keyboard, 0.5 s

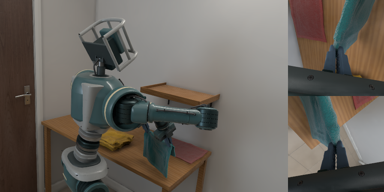R 184 548 1181, 39 87 29, 71 -48 51, 5. L 67 550 1353, 40 86 30, -71 50 -50, 4. Base. Camera 754, 2 24 97, 100 -8 0

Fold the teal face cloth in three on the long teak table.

R> x1 L> s1 x4 B 6 -14 13.9
